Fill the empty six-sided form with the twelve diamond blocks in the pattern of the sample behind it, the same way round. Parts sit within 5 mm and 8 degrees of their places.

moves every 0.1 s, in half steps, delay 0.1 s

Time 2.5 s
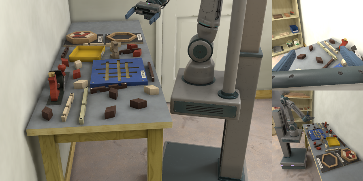C527 R504589603454524414411490545110e589529607

hold
R500502500502500500500
R498510504508498497500
R495522508516494495500
R493538517527490492500
R492552527539486489500
R489562541551484488500
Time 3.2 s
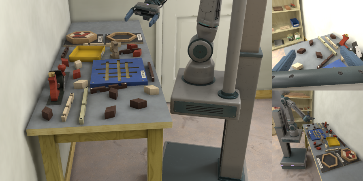C527 R503593605458535416409488540110e586529607

R484568559559480488500
R480568578567478487500
R475562598573474489500
R468550613578470492500
R457534625578468496500
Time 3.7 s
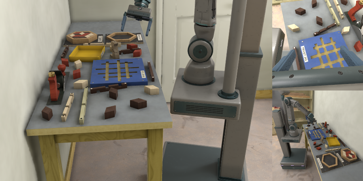C527 R498610622478578442402483514110e576528609

R443516632578466498500
R433498633574466501500
R427484626571466505500e457506517
R424472614563466506500e465508521
R423462602559468508500e467508520
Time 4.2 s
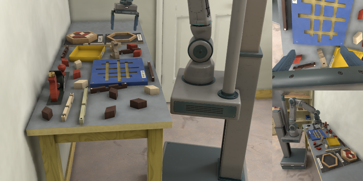C527 R483613655488599498405488473110e562530612

R426462582549472507500e471506514
R440464558539478507500e479504512
R455470543529484506500
R472482524518490503500
R487490511
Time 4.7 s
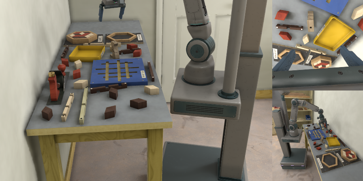C527 R466604675479592533414499449110e555531616

hold
hold
hold
hold
R500506500e502506500
R500520500e502520500
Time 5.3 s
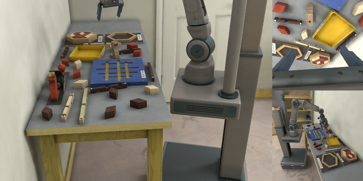C527 R465603676478591536415500447110e554531616

R500538500e502536500
R500550500e500544500
R500554500e500544500
R500550498e500542500
R500542498e502542500
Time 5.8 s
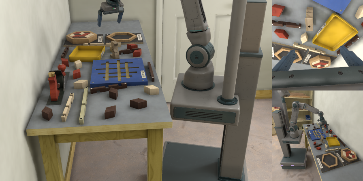C527 R465613676478591536415500447110e554540616

R500536500e502542498
R500526502e504540498
hold
hold
hold
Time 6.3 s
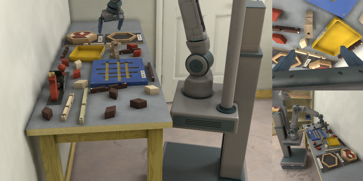C527 R465621676478591536415500447110e554550616

hold
hold
hold
B500500503
B499500508
B498500515
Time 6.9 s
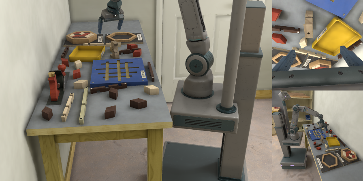C527 R464621676478591536415500447110e554549616

B497500520
R500500498 B496500525
B496500530
B495500535
B495500539
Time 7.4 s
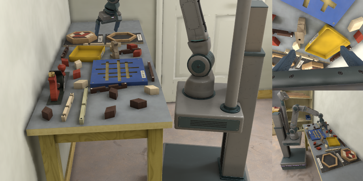C527 R460621664475591534420500440110e555549613

B494500544
B493500548
R500500498 B492500553
B492500557
R500500498500498500500 B492499562
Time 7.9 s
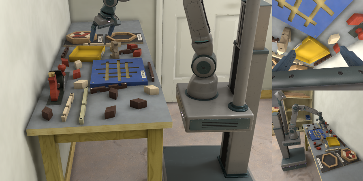C527 R455621641469591529432500427110e556549607

B491499565
B490499568
B490499571
B490499575
B489499579
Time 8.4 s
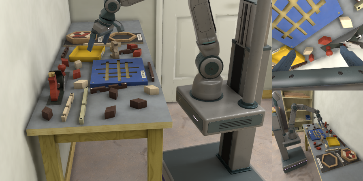C527 R455621606463591520452500412110e561549598

B489499581
B488499583
B488499585
B488499587
B488499589
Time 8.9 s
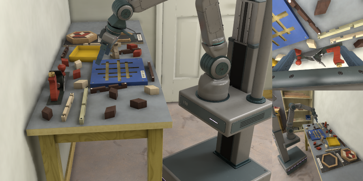C527 R466621565459591509480500402110e570549589

R500500498 B488499589
B487499590
B487499591
B487498591
B488498591
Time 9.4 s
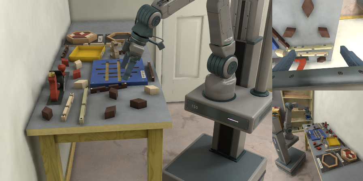C527 R491621526458591495512500401110e581549583

B488498590
B488498588
B488498587
B488498586
B488498585
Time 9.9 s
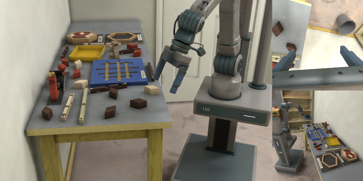C527 R527621498462591482544500410110e595549580

B488498582
B489498579
R498500500 B490498577
B490498575
B490498572
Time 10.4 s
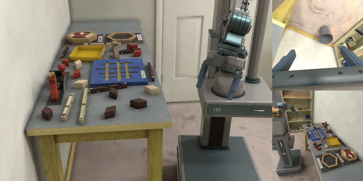C527 R566621483469591472568500427110e607549582

B490499568
B491499564
B492499561
B493499558
R498500500 B493499554
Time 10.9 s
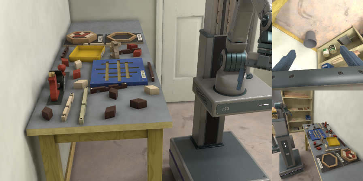C527 R597621481476591465582500443110e617549586

B494499550
B494499545
B495499540
B495499535
B496499530
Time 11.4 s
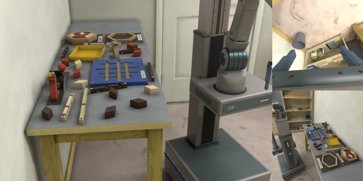C527 R622621483482591462591500459110e623549590

B497499526
R498500500 B498499521
B498499516
B499499510
B499499505
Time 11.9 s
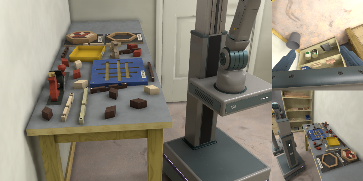C527 R634621486486591460594500467110e625549593

B494499502
B482499501
B467499497
B453500490
B444500487
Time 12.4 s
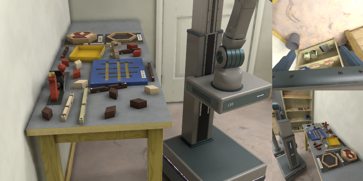C527 R635621492487591460595500470110e623549599

B439501489
B439501490
B443501491
B451501492
B463501493
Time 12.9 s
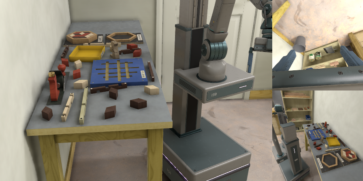C527 R618621522487591460595500469110e609549626

B478502494
R500502498500502500500 B493501494
B501501490
R500500498500500500500 B502501482
B501501470
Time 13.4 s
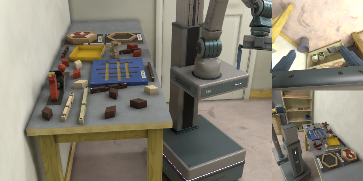C527 R610621528485591460594500465110e603549636

B501501458
R498502498 B501501447
B501501438
B501501430
R498500500 B502501425
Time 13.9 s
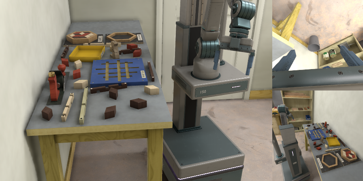C527 R584621527478591464586500449110e598549634

B502501421
B502501418
B502501416
B502501418
B502501421
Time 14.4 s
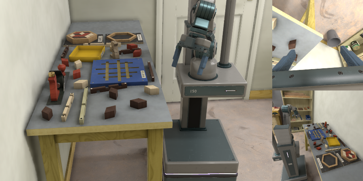C527 R547621533470591470570500429110e586549633

B502501427
B502501433
B501501441
B501501451
R502498500 B501501462
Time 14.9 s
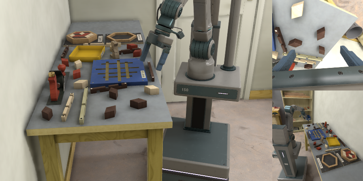C527 R511621550463591480548500412110e577549635

B501501474
B501501485
R502500500
R502500498
hold
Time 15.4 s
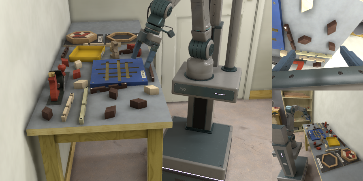C527 R503621555462591482542500409110e573549636

R500500500
hold
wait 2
R494504494500500500460 B500500500
R487508485500500500460
R476516472500500500460
